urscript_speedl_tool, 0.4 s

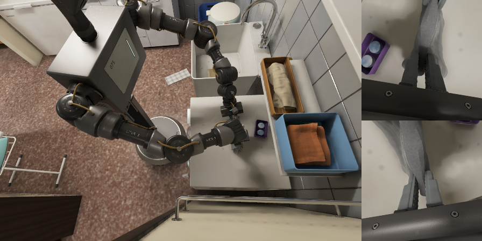R 205 907 254, 29 96 2, 96 -29 5, 12. L 200 905 358, 27 78 -56, -96 29 -5, 12. Base. Camera 1042, -11 91 40, 99 12 0

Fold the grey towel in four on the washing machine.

speedl(in_tool([0.002, -0.027, 0.012, -0.10, -0.02, -0.01]), a=5) # right
rq_move(233) # right
speedl(in_tool([-0.009, 0.026, 0.010, 0.09, -0.01, 0.07]), a=5) # left
rq_move(232) # left
set_base([0.000, 0.000, 0.000])
